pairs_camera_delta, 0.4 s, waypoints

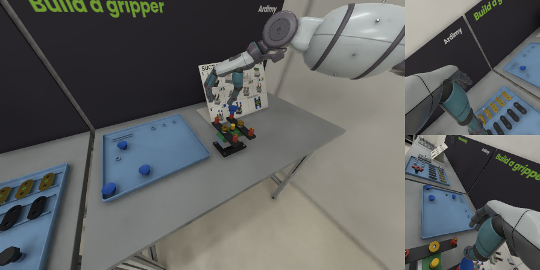R 70 -142 525, -13 72 69, -96 -25 8, 53, tips 21 20 153, 34 93 155, 9 93 154. L -618 -10 143, 0 75 67, 26 64 -72, 119, tips 21 14 152, 30 -130 154, 6 -130 154. Base. Head -15 42. Camera 444, 0 -75 -66

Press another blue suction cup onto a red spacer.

R: position x=-74 y=+50 z=-27 rotation rx=-0.5 ry=-1.3 rz=-2.6 grip=-2 thumb thumb_x=+0 thumb_y=+3 thumb_z=+0 index index_x=+0 index_y=+0 index_z=+0 middle middle_x=+0 middle_y=+0 middle_z=+0 | L: position x=+0 y=-1 z=+1 rotation rx=-0.1 ry=+0.0 rz=+0.0 | base forward=+0 left=+0 turn_left=+0.0 | head pan=+0.1 tilt=+0.0
